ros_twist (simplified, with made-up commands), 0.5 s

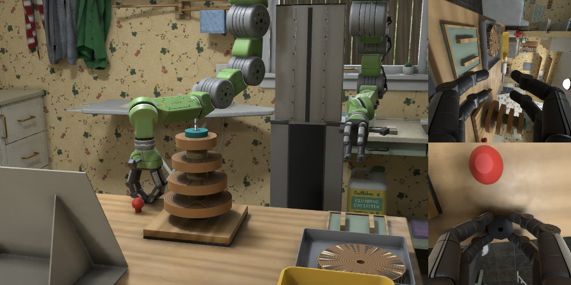R 506 -419 875, 0 1 -100, -9 -100 -1, 22, tips 19 -17 146, 18 21 147, -18 20 147, -18 -18 147. L 433 162 1029, 96 -8 -28, 28 -2 96, 32, tips 18 24 146, 18 -24 146, -18 -24 147, -18 25 147. Base. Camera 1856 138 1391, -94 -25 -24, -25 97 -2

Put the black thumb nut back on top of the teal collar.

right_twist: {linear: {x: 0.001, y: 0.001, z: 0.030}, angular: {x: 0.00, y: 0.00, z: 0.00}}
right_gripper: {position: 0.002}
right_thumb: {thumb_x: -0.002, thumb_y: 0.018, thumb_z: -0.010}
right_index: {index_x: 0.000, index_y: -0.041, index_z: -0.013}
right_middle: {middle_x: 0.000, middle_y: -0.042, middle_z: -0.016}
right_ring: {ring_x: 0.000, ring_y: 0.040, ring_z: -0.016}
left_twist: {linear: {x: 0.000, y: 0.000, z: 0.000}, angular: {x: 0.00, y: 0.00, z: 0.00}}
left_gripper: {position: 0.032}
left_thumb: {thumb_x: 0.000, thumb_y: 0.000, thumb_z: 0.000}
left_index: {index_x: 0.000, index_y: 0.000, index_z: 0.000}
left_middle: {middle_x: 0.000, middle_y: 0.000, middle_z: 0.000}
left_ring: {ring_x: 0.000, ring_y: 0.000, ring_z: 0.000}
cmd_vel: {linear: {x: 0.000, y: 0.000}, angular: {z: 0.000}}
